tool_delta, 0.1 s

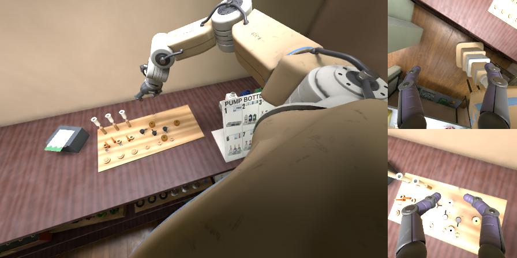R -215 473 536, -41 83 38, 80 12 59, 45, tips 0 -31 146, 0 31 147. L -460 188 -80, 0 100 0, 67 0 75, 126, tips 0 75 146, 0 -74 147. Base. Head -48 53. Camera 1468, 0 80 60, 100 0 0

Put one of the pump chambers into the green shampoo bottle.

R518439524505510480501t500500500i500500500 L500500500 B500500500
